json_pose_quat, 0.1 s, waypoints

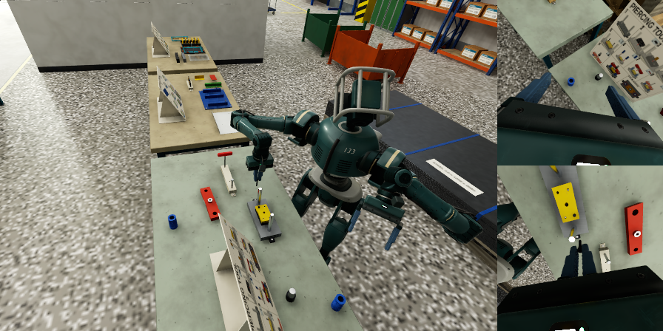R 390 -203 215, 0 -1 -100, 87 -50 1, 9. L 442 303 343, 66 12 -75, 18 -98 0, 104. Base. Camera 1081 326 1024, -58 -49 -65, -69 73 6
{"right": {"position": [0.390, -0.203, 0.215], "rotation": [0.005, 0.866, 0.499, -0.004], "gripper": 0.009}, "left": {"position": [0.442, 0.303, 0.343], "rotation": [0.031, -0.930, -0.085, -0.355], "gripper": 0.104}, "base": [0.000, 0.000, 0.000]}

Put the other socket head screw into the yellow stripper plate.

{"right": {"position": [0.408, -0.143, 0.176], "rotation": [0.005, 0.866, 0.501, -0.001], "gripper": 0.000}}
